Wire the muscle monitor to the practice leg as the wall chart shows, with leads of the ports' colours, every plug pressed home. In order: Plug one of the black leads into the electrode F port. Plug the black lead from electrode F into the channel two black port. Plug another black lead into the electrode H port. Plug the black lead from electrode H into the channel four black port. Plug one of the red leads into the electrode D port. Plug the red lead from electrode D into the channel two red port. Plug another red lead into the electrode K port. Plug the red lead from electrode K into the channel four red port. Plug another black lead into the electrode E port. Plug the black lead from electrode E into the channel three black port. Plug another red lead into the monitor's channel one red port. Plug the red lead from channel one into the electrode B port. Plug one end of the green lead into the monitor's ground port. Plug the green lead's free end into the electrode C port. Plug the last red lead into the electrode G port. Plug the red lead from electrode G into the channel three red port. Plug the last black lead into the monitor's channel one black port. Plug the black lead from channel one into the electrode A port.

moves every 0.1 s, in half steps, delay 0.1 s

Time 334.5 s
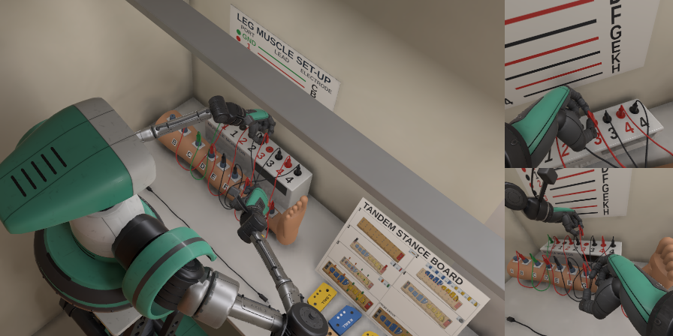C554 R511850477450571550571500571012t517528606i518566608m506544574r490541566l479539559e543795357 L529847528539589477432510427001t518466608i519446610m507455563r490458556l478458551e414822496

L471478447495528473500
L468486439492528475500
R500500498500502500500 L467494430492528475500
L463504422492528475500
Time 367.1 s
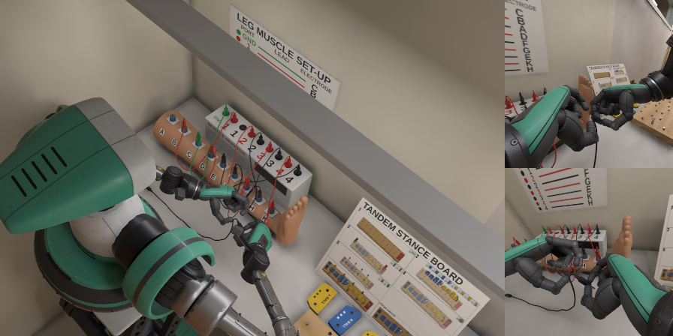C554 R513856451450571550571500570001t518535606i518557608m507546563r490543556l478542551e537787335 L509849455554565446416538462012t517472606i517434608m506456574r490459566l479461559e386813507

L500500498491488513500t501499501
L500498496488482519500
L500498496486478521500
L498498496484476523500
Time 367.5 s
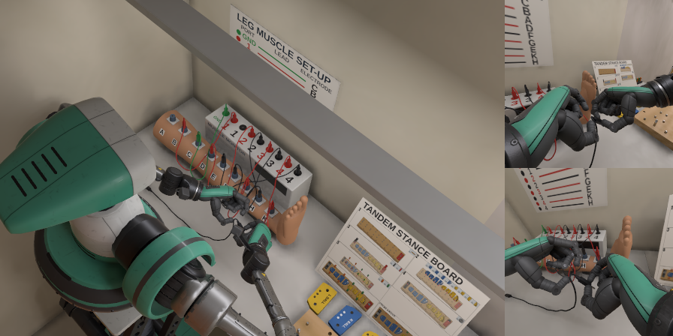C554 R513856451450571550571500570001t518535606i518557608m507546563r490543556l478542551e537787335 L508849455553566447417527452012t518472607i517434608m506456574r490459566l479461559e388812508

L498500496484476525500e524498504
L501502494486478525500
L503504492488482521500t500500499
R500500502 L507510491495492510500
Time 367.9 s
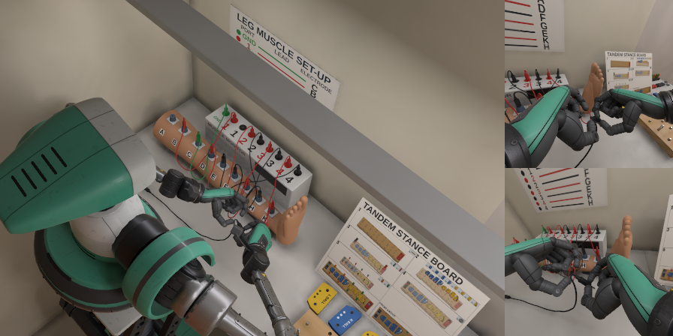C554 R513856451450571550571500570001t518535606i518557608m507546563r490543556l478542551e537787335 L508850454550569448423508437011t518471607i517434608m506456574r490459566l479461559e392812508

L511514489504504498500
L511514489511514489500
L509510491516522483500
Rt500505498i501493496 L507508495518526482500
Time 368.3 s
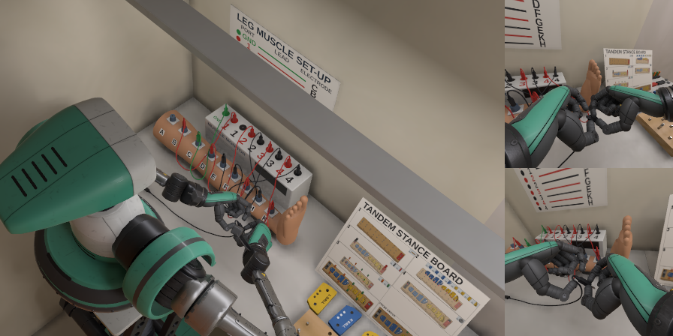C554 R513856451450571550571500570001t517535606i518557608m507546563r490543556l478542551e537787335 L510852452549570448421512440012t517471606i517434608m506456574r490459566l479461559e394814507

L506508497518526482500t500498501i500503500
L507506495516520483500t500495501i501505500
L507508495511514489500i501505500
L505504494505508494500t500497500i501505500
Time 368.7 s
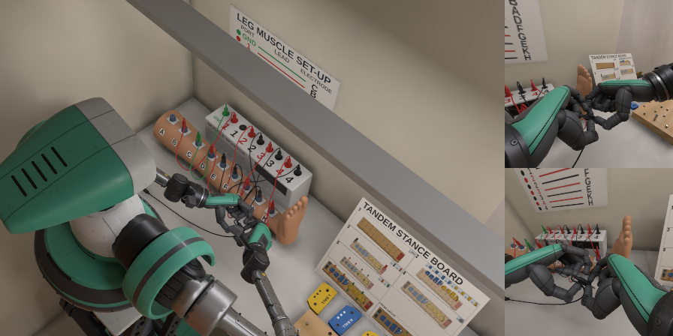C554 R513856452450571550571500570001t517535606i518557608m507546563r490543556l478542551e537787335 L511854451549570448415528456007t518469607i518437608m506456574r490459566l479461559e394814507

Rt501506497 Lt500501500i500505500
R498498500 L500500500t500504500i500505500
Lt500503500i500505500
Li501505500
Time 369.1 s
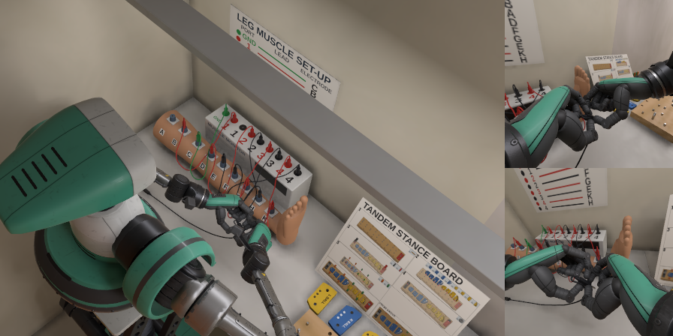C554 R512856451450571550571500570001t517535606i518557608m507546563r490543556l478542551e537787335 L512854451549570448414529458006t517470606i518443608m506456574r490459566l479461559e394814507

Li501505500
Li500503499
Lt500496499i500503498m500500499r500500499
Lt501493497i501506496m500500497r500500497l500500498
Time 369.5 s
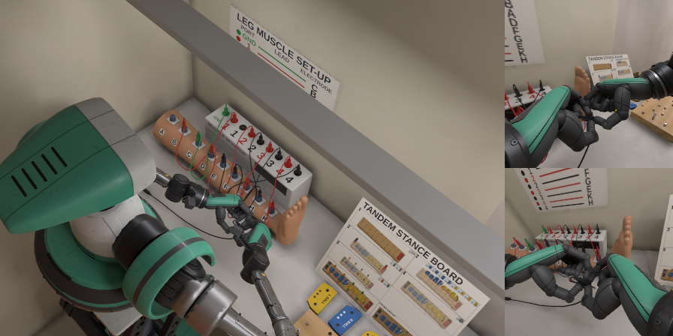C554 R512856451450571550571500570001t517535606i519556608m507546563r490543556l478542551e537787335 L512854451549570448414529458005t517471606i519446608m506456574r490459566l479461559e394814507

Li501506496m500500498r500500498
L500498500t500498499i500500498
Lt499502500i499493499m500500502r500500501l501500501
Lt499505500i499490499r500500502
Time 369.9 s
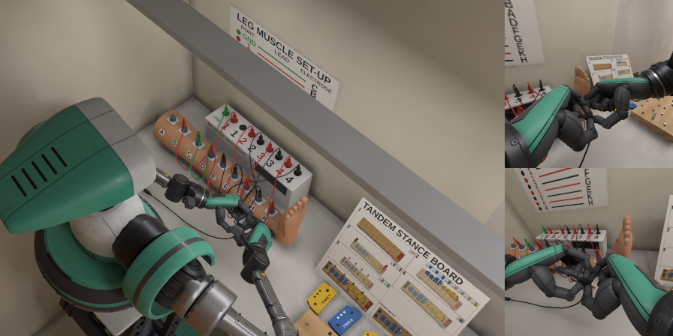C554 R513856452450571550571500570001t518535606i518556608m507546563r490543556l478542551e537787335 L512854451549570448414529458002t518467606i519444608m506456572r490460564l478461558e394814507

L500496502t499505501i499491500l500500502
L493490505
L487482513t500502500i500499500
L482476518t500500499
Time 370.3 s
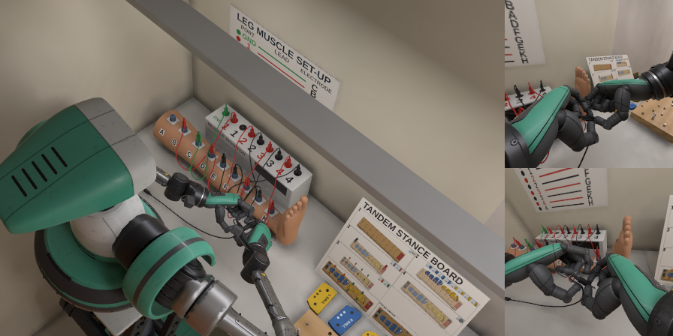C554 R512856452450571550571500570001t518535606i518556608m507546563r490543556l478542551e537787335 L511853451549570448414529458013t517473607i518434608m506456574r490460566l478461560e394813507

L480472522e480468520
L482476518e482470518
L487482513500498502500t501499500
L493492505495494506500
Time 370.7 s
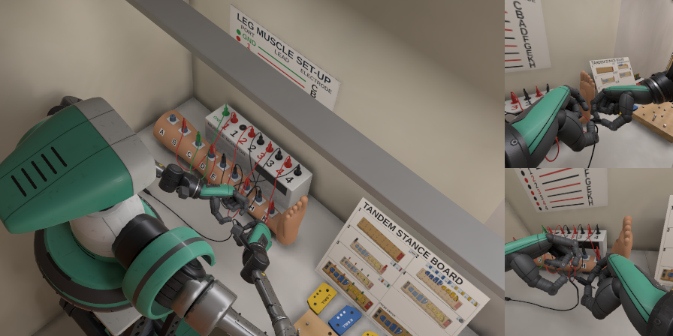C554 R512856452450571550571500570001t518535606i518556608m507546563r490543556l478542551e537787335 L507848455549570448414529458012t517473606i518434608m506456574r490460566l478461560e390808511

L498498502491486509500t500499500
L500500500485480515500
L500500498482476516500
L498500498482476518500
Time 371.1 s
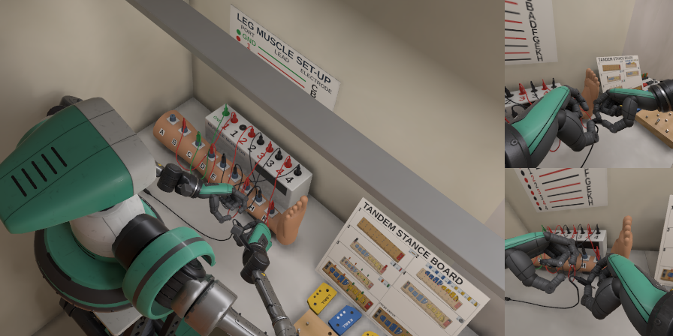C554 R512856451450571550571500570001t518535606i518556608m507546563r490543556l478542551e537787335 L507847456549570448417519447012t517472606i518434608m506456574r490460566l478461560e389808511

L498500500482476518500
L500498500482476518500
L500500500482474518500
L500500498482474518500e522508496
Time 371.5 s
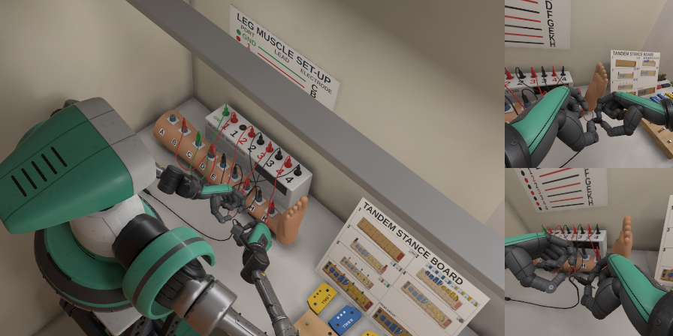C554 R512856452450571550571500570001t518535606i518556608m507546563r490543556l478542551e537787335 L507847456549569447426501432011t517472606i518434608m506456574r490460566l478461560e392810510

L498500500484474519500
L500498498484476519500
L498500498484478519500
L500500498485480515500
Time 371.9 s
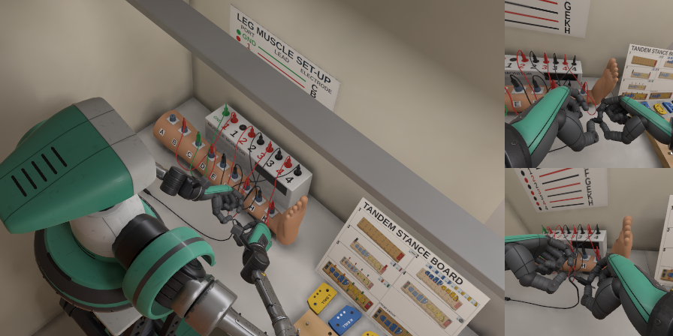C554 R512856452450571550571500570001t518535606i518556608m507546563r490543556l478542551e537787335 L506847456550570448441483421011t517472606i518434608m506456574r490460566l478461560e396812508

L500500500489486511500
hold
L500498502500498502500
hold
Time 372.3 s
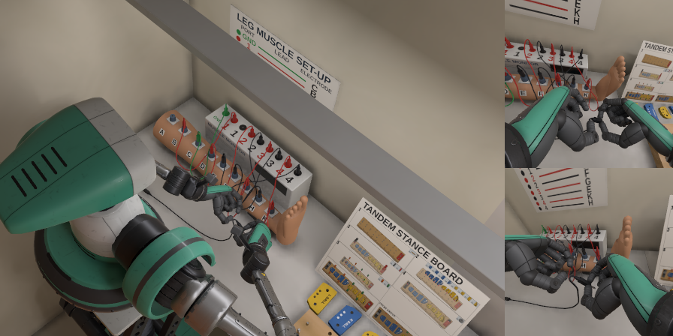C554 R512856451450571550571500570001t518535606i518556608m507546563r490543556l478542551e537787335 L506848456549570448449475418011t517472606i518434608m506456574r490460566l478461560e399814507

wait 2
L500502500494494501500
L498504500487488505500
L496506500481484506500
L496508500477480508500
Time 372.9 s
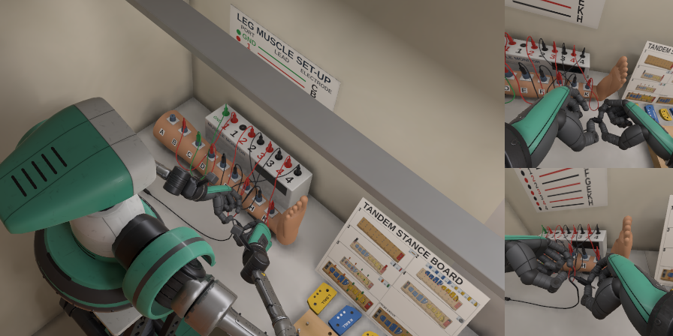C554 R512856451450571550571500570001t518535606i518556608m507546563r490543556l478542551e537787335 L506848456550568447453471417011t517472606i518434608m506456574r490460566l478461560e399814507

L500510498477480508500
L505512494479482506500
L509516489488490503500e513510491
L516520483496496502500
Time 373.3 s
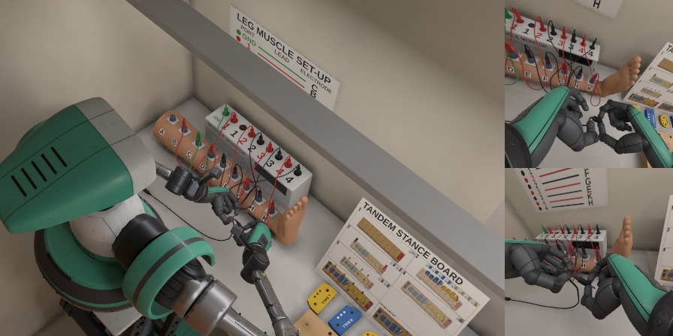C554 R512856452450571550571500570001t518535606i518556608m507546563r490543556l478542551e537787335 L506850455554563444465456417011t517472606i518434608m506456574r490460566l478461560e399817504

L518518484
L515516485t500498500i500503500
L511514487t500495500i500505500
L507510491
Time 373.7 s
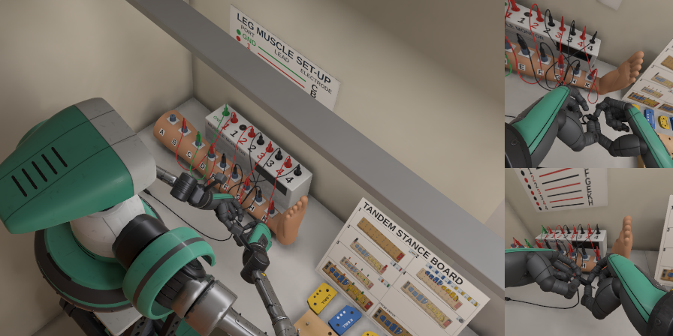C554 R512856451450571550571500570001t518535606i518556608m507546563r490543556l478542551e537787335 L510853452555562444467454417011t517471606i518435608m506456574r490460566l478461560e402819502

L505506494i500505500
Li500505500
L500500500t500498500i501505500
Lt500503500i501505500
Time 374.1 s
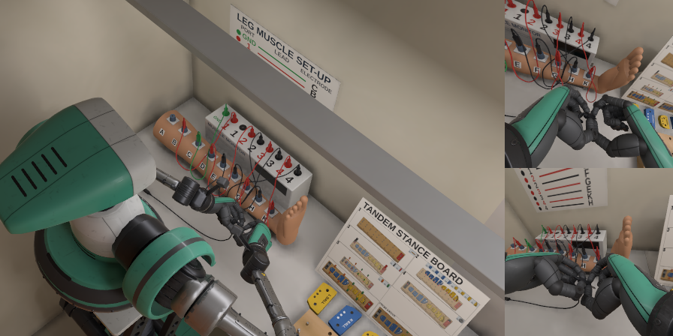C554 R512856451450571550571500570001t518535606i518556608m507546563r490543556l478542551e537787335 L511855450555562444467454417003t517467606i518441608m506456574r490460566l478461560e404821501

Lt500501500i500501499
Lt501497498i501504497m500500499r500500499l501500498
Lt501492497i501506496m500500497r500500497
Lt501492496i501507496l501500497
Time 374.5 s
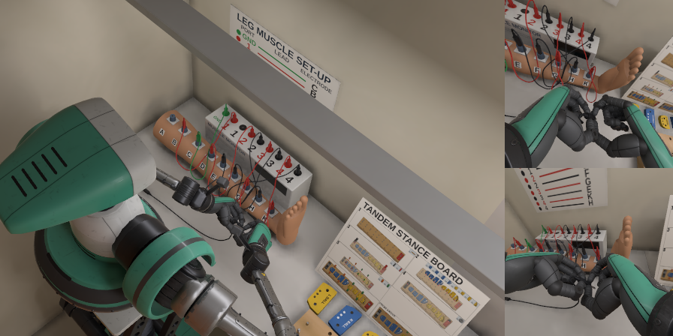C554 R512856451450571550571500570001t518535606i518556608m507546563r490543556l478542551e537787335 L511855451555562444467454417003t517467606i519444608m506456574r490460566l479461559e404821501

Lt500492497i501508496m500500497r500500497
Rt500504498i501496498 Li502509496m500500497r500500497l501500497
R500498500t500501500i500499500 L500496500m500500497r500500497
Rt500499500i500501500 Li502509495m500500497r500500497l500500498
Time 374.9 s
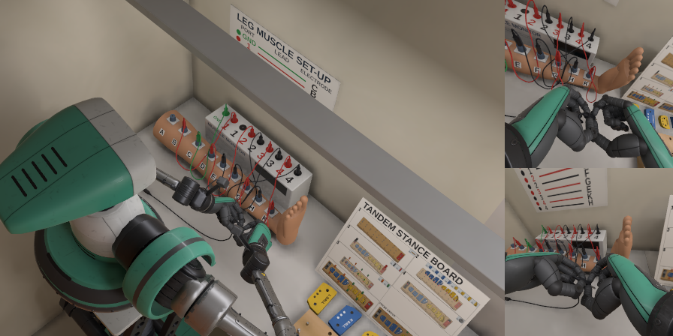C554 R512856451450571550571500570001t518535606i518556608m507546563r490543556l478542551e537787335 L511855451555562444467454417001t517466606i519444608m506456570r490460562l479461556e404821501

R500498500t500498500i500502500 Lm500500497r500500497l500500498
Rt500498500i500503500 Lt501491496i501509495m500500497l500500498
R505496494t500497500i500503500
R513494487t500494501i499508500m500499503r500499502l500499501 Lm500500497r500499498l500499499
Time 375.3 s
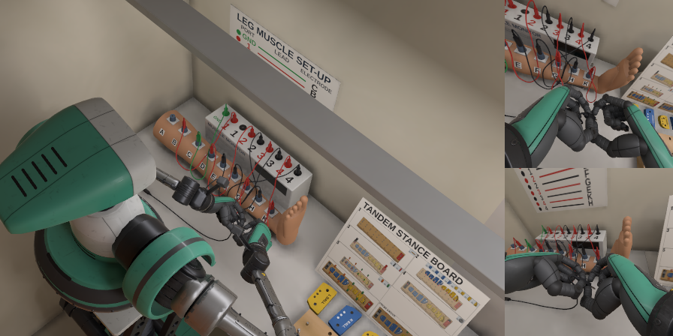C554 R513856451450571550571500570004t518533606i519558608m507546563r490543556l478542551e537787335 L511854450555562444467454417000t517466606i520444608m506456566r490460559l479461553e404820501

R522488478t500496500i499506500m500499506r500496504l501497503
R525486474r500499505l501498505
R520488478m500500506r500499503 Lm500499499r499499499l500499499
R513494485m500499505r499501504l500500502
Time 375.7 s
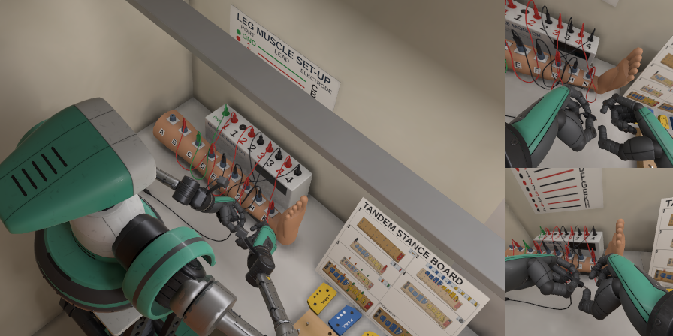C554 R516854448450571550571500570012t518528606i518565608m507544568r490541559l479539554e536783331 L511854450555562444467454417000t517465606i520444608m506456563r491459557l479460552e404820501

Rm500499505l500500502
Rr500500503 Lr500498499l500499499
Rr500500502l500500502
R500498500
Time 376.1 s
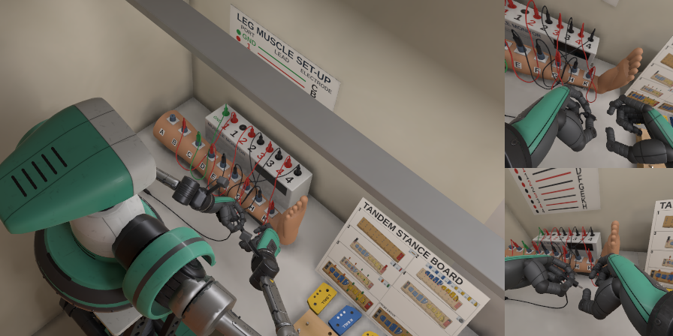C554 R518853446450571550571500570011t518528606i518565608m507543574r490541564l478539557e535781330 L511854451555562444467454417001t517465606i520444608m506455563r490457556l478458551e404820501

Rr500500501l501500502
Rr500499501
R496502500500498498500 L498498504t502488494i501513492m500500501r500500501l500501501
R488508497498496496500r500499501 L491492511504498504500t503481489i503518487
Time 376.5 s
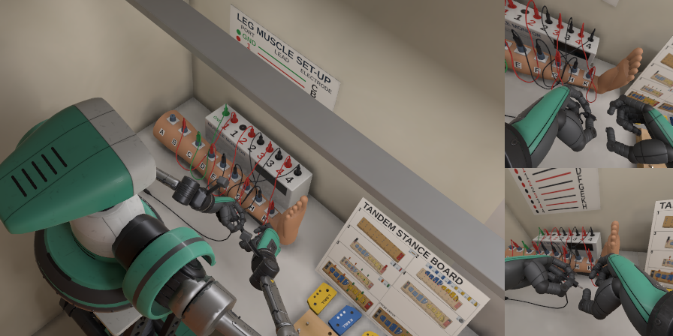C554 R518853446450571550571500570011t518528606i518565608m507543574r490541565l479539559e535781330 L511854451555562444467454417001t517465606i520444608m506455563r490457556l478458550e404820501

R475518494493494493500 L482486524509496509500t503479487i503520485
R452534493487490487500 L468476543514496517500t503478487i504521485l501500500
R434548496486488483500e511532529 L458468558520494522500m500500499r500500499e499464532
R426558499484486480500 L451460568524492526500t503478486
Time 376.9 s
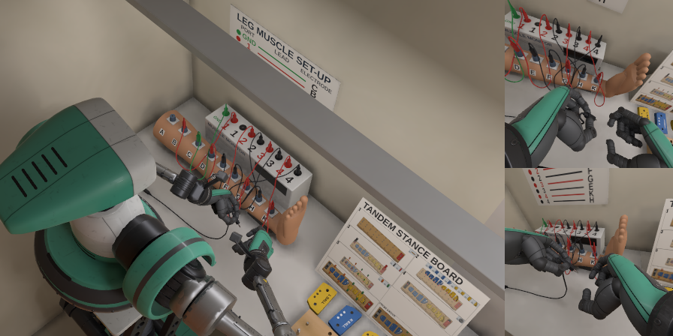C554 R511858444453577543567500574011t518528606i517565608m507543574r490540566l479539559e535783331 L506851457551570450473458413001t517465606i519444609m506455564r490457556l478459551e403818503

R432556501484486480500 L451460574527492529500i505521484
R448544501487488485500 L454464582527492529500
R468526501493492489500 L457468586526494527500
R486510501 L461470595524494526500e491454529
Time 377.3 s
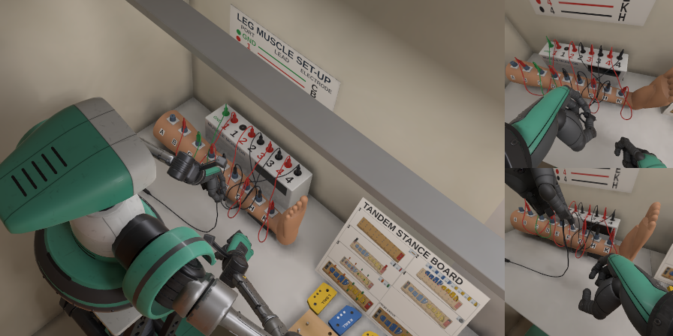C554 R499869444459586531560499580011t518528606i518565608m507543574r490540566l479539559e537792339 L496845474539586467485471406001t517465607i518444609m506455563r490457556l478459551e402811509

L466472599524492526500e491454527
R498500500 L476478606522492524500e492458523
R500500500 L486486607520494522500
L493494610518494520500
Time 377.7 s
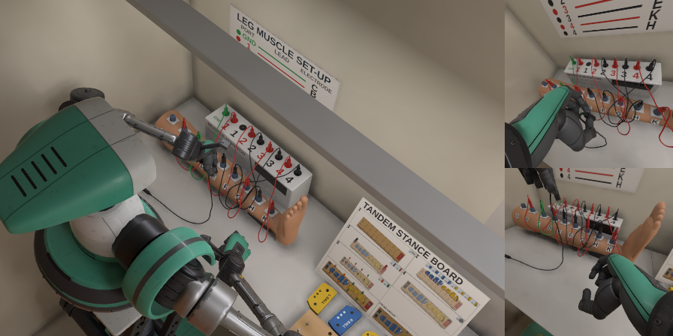C554 R498870444460587530560499580011t518528606i518565608m507543574r490540566l479539559e537793340 L489840495525595483493484402001t517465607i518444609m506455563r490457556l478459551e400802515

L503498609518494518500
L511504610516496518500
L522510607515496515500
L530518605513496511500e530486503
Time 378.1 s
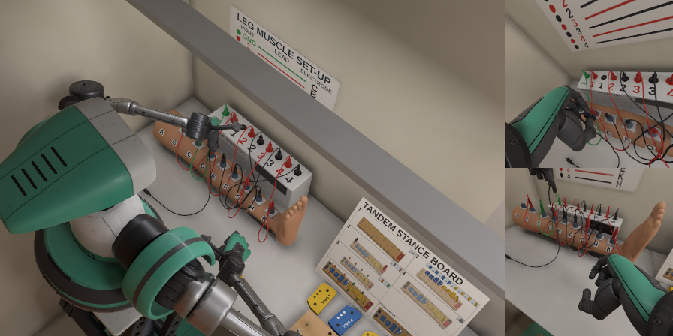C554 R498870444460587530560499580011t518528606i517565608m507543574r490540566l479539559e537793340 L490840518512599495497495400001t517465607i518444609m506455563r490457556l478459551e400797517

L536524602511496509500e538490500
L545528599511498509500e547494496
L551536593509498507500e557500491
L556542588508498505500
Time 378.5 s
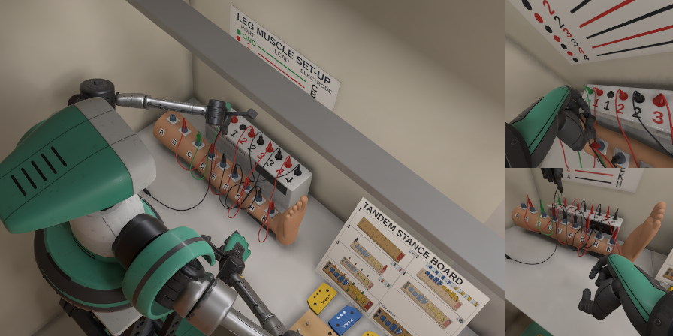C554 R498870444460587530560499580011t518528606i517565608m507543574r490540566l479539559e537793340 L498846538504600502500502400001t517465607i518444609m506455563r490457556l478459551e408795517

L554544582506500503500
L548548563504500500500
L538546546
L524534524
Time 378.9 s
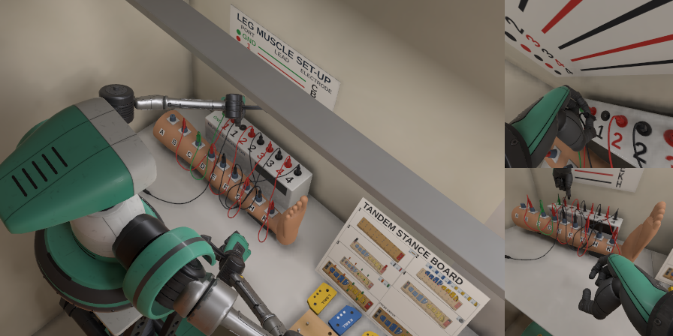C554 R498870444460587530560499580011t518528606i517565608m507543574r490540566l479539559e537793340 L508855554502600504501504400001t517465607i518444609m506455563r490457556l478459551e421796513

L511520509
hold
hold
L500500498
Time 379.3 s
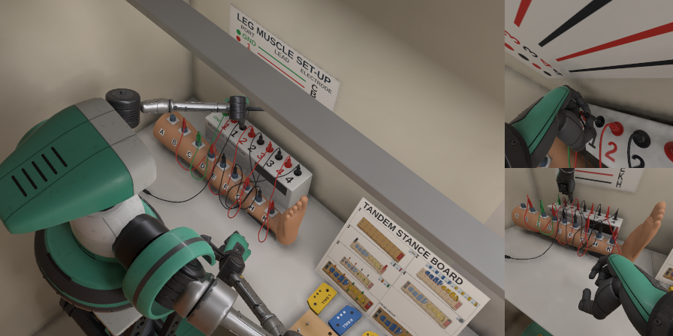C554 R498870444460587530560499580011t518528606i518565608m507543574r490540566l479539559e537793340 L510859556502600505501505400001t517465607i518444609m506455563r490457556l478459551e426797511

hold
hold
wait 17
L502508498502500500500t504476484i506523482
L504514496i506523481
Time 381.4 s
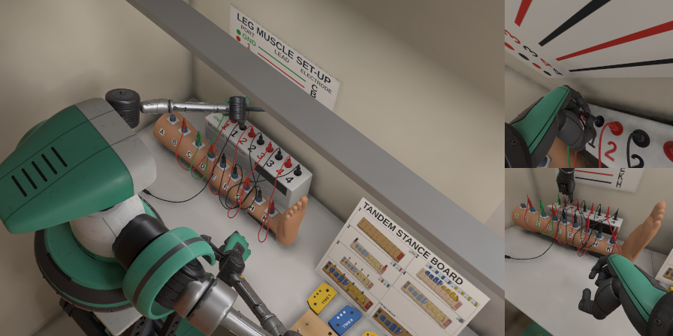C554 R498870444460587530560499580011t518528606i517565608m507543574r490540566l479539559e537793340 L510859556503600505501505400001t517465607i518444609m506455563r490457556l478459551e426798511

L502516496t504475483i506524481
L500510500
L496508504
L496506504
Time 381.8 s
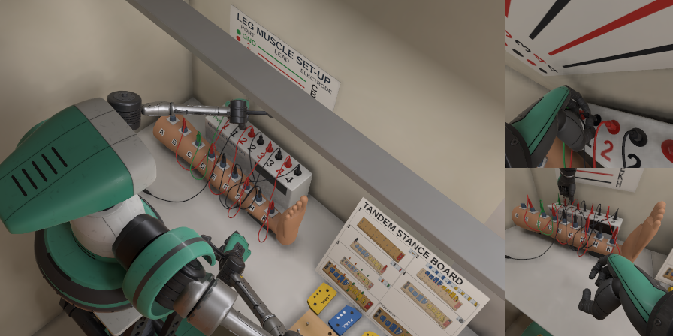C554 R498870444460586530560499580011t518528606i517565608m507543574r490540566l479539559e537793340 L510862556502600506500506400001t517465607i518444609m506455563r490457556l478459551e426799510

L498508502
L500510500
L500512498
L500516500
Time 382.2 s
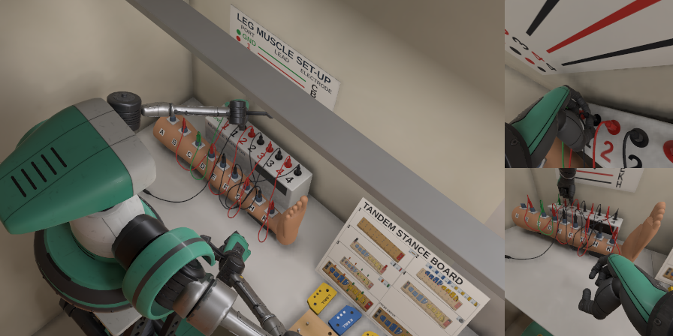C554 R498870444460587530560499580011t518528606i518565608m507543574r490540566l479539559e537793340 L510863556503600506501506400001t517465607i518444609m506455563r490457556l478459551e426799510

L500514500
hold
hold
L500516500
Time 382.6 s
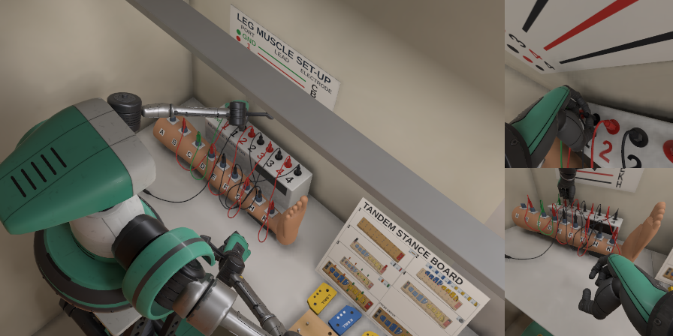C554 R498870444460587530560499580011t518528606i517565608m507543574r490540566l479539559e537793340 L510864556503600506501506400001t517465607i518444609m506455563r490457556l478459551e427799509

L500524500
L498530500
L500534500
L500530500
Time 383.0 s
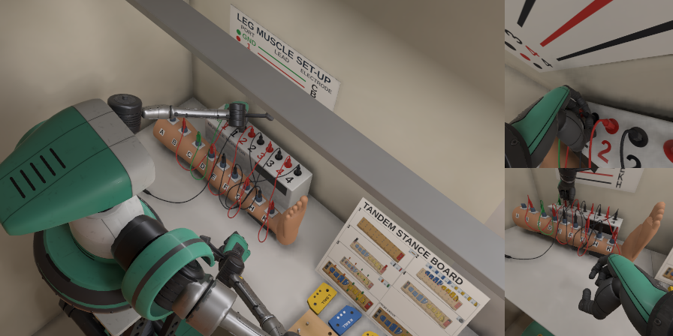C554 R498870444460586531560499580011t518528606i517565608m507543574r490540566l479539559e537793340 L510865556503600506501506400001t517465606i518444609m506455563r490457556l478459551e427800509

L500526500
L500518500
L500512500
L500510500
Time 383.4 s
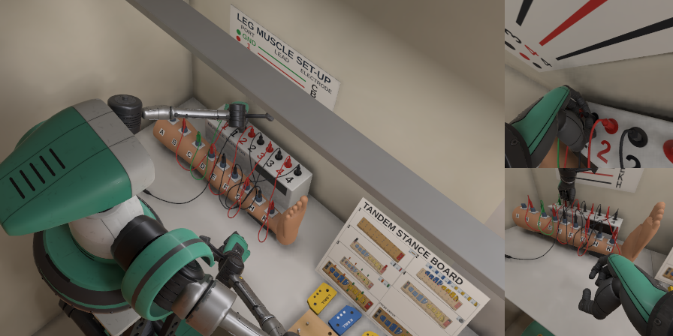C554 R498870444460586531560499580011t518528606i518565608m507543574r490540566l479539559e537793340 L510865556503600506501506400001t517465606i518444609m506455563r490457556l478459551e427800509

hold
hold
L500510500t504475484
L500508500t503482489i504517487m500500503r500501502l500500501e500496500
Lt501495496i501503495m500501506r500501504l500501503e500496502
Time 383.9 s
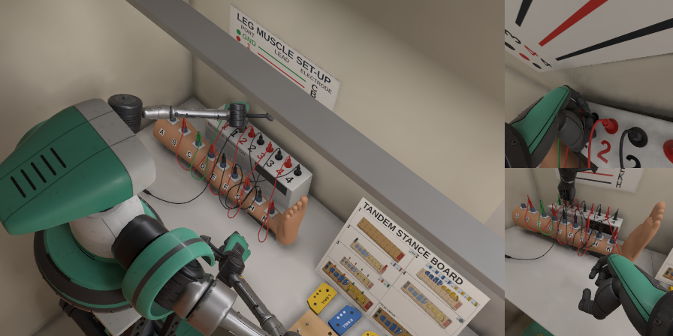C554 R498870444460586531560499580011t518528606i518565608m507543574r490540566l479539559e537793340 L510865556503600506501506400001t517465606i518444609m506455563r490457556l478459551e427800509

L500506500t501505500i499492499m500501510r500503507l501502507
L500494500t501507501i499490499m500501508r500502507l500501504
L498476500500502500500t501509503i499490501r500501506
L499446494500504498500t500504501i500496500m500500502r500499504l500500502
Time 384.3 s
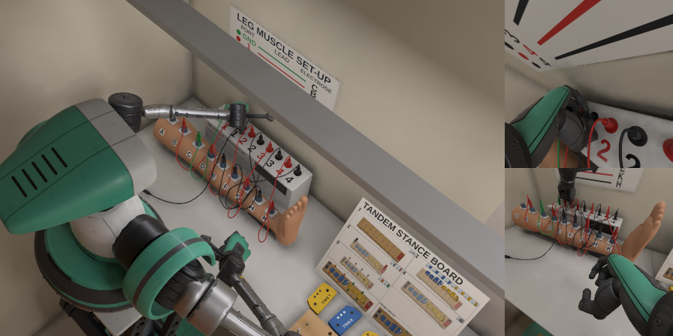C554 R498870444460586530560499580011t518528606i518565608m507543574r490540566l479539559e537793340 L510865556502600506500506400009t518470606i518436607m506457573r490460564l478460557e427800509

L495424485498508498500t499500500r500500504
L495410467498518498500i500501500r500500501
L495410451498528498500l500500501e453468530
L495414431498534498500
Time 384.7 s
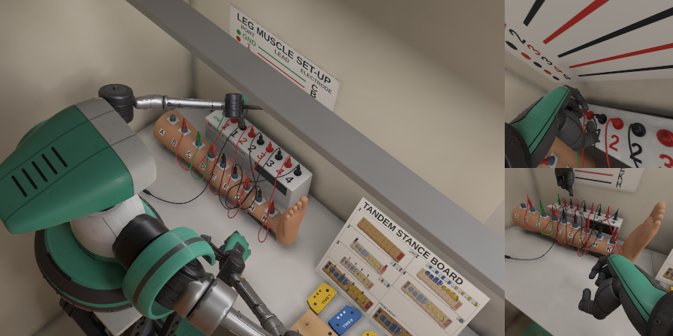C554 R498870444460587530560499580011t518528606i517565608m507543574r490540566l479539559e537793340 L509850551505600505492506401012t517472607i518434608m506457574r490460567l478461559e421796514

L494424417496538498500r500500499
L495432407496538498500
L496438401496540498500
L496444397496540498500
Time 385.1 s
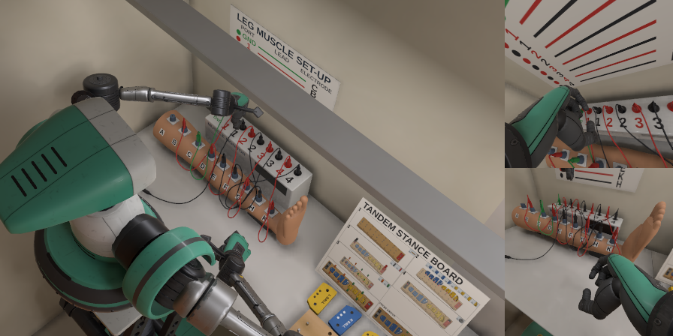C554 R498870444460586530560499580011t518528606i517565608m507543574r490540566l479539559e537793340 L508834534508600502467505406011t517472607i518434608m506457574r490460566l478461559e411791518

L494452393494540497500
L495460391494538497500e485486507
L495466389496540498500
L495476387496540498500
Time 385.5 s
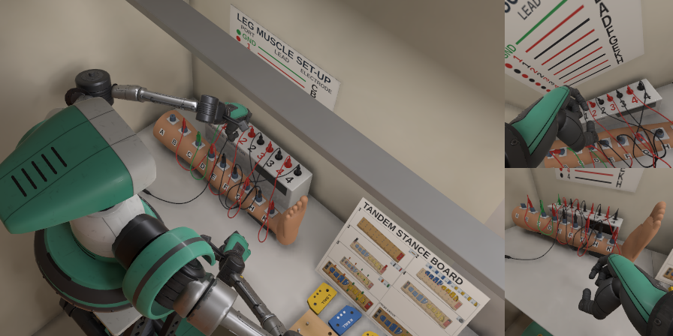C554 R498870444460586530560499580011t518528606i517565608m507543574r490540566l479539559e537793340 L507825513510599498443504418011t517472607i518434608m506457574r490460566l478461559e407789519

L495488385496540498500
L495506387494540497500
L494526393496540498500
L495550407496538498500
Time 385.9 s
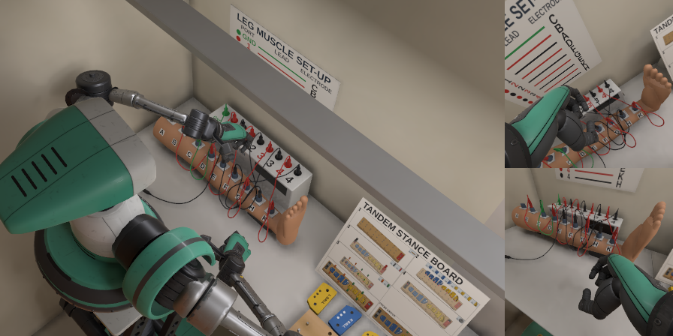C554 R498870444460586530560499580011t518528606i517565608m507543574r490540566l479539559e537793340 L506824490511599492422504437011t517472607i518434608m506457574r490460566l478461559e407790519

L495570423496538498500e489528491
L497588445496538498500e479528492
L498592464496534496500e475528492
L498576480496526496500
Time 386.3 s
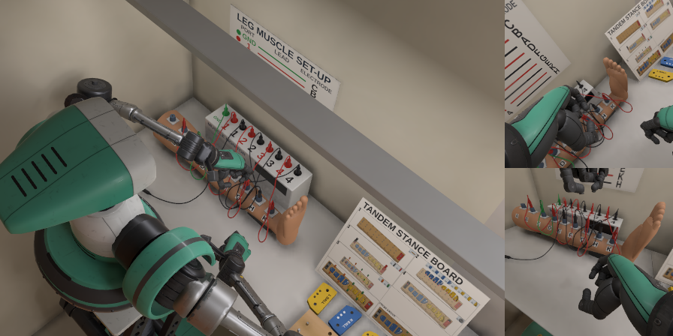C554 R498870444460586530560499580011t518528606i517565608m507543574r490540566l479539559e537793340 L505838475510599488408504460011t517472607i518434608m506457574r490460566l478461559e405795517

L499550490498518498500
L500524496
L500510500
hold
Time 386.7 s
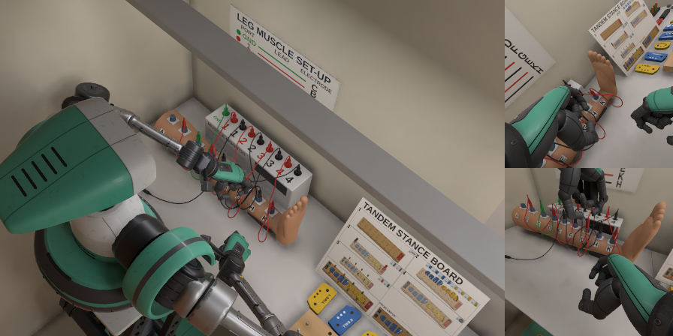C554 R498870444460587530560499580011t518528606i518565608m507543574r490540566l479539559e537793340 L505847473510598486405505470011t517472607i518434608m506457574r490460566l478461559e403799516

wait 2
L500498498
L503498494498502498500
L507496489496502496500e497516492
L510494485495504493500e497526486
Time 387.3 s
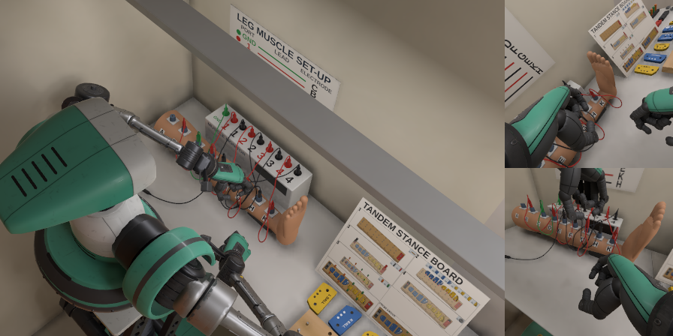C554 R498870444460587530560499580011t518528606i517565608m507543574r490540566l479539559e537793340 L505847472511598485405506471011t517472607i518434608m506457574r490460566l478461559e403799516

L514490479495504491500e496534482
L516490479493504489500e496540478
L518486480493502487500e493546473
L518488482491500485500e489554465
